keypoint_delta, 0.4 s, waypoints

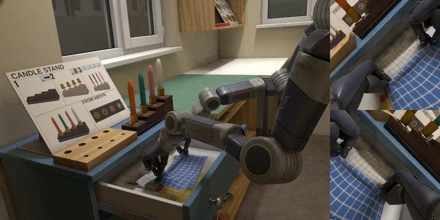R 35 467 978, 2 100 -1, -94 2 34, 0, tips 15 40 125, 22 52 126, 5 50 126, -10 43 56, -22 42 51. L -53 470 818, 2 100 -1, 79 -2 -62, 0, tips 15 -53 121, 27 -51 126, 5 -37 118, -10 -43 56, -22 -42 51. Base. Camera 1121, -2 29 96, 100 8 0

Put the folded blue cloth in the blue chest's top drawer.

R500501501498500501498500501t505534483i497484493m500484491r500500500l501499500 L500502500499500500499500500t505480488i491518492m499503498r500500500l500500500 B500500500
